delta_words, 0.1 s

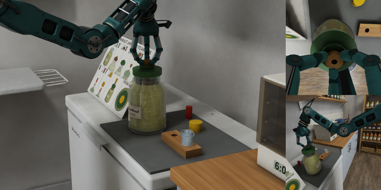R 11 394 1617, 2 100 -1, -4 -1 -100, 25, tips 0 -20 151, 19 11 151, -18 10 151. Base. Camera 663, 0 31 95, 100 1 0

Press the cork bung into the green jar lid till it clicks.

R down 3 cw 7 close 15t501527484i461478466m537486474 B500500500
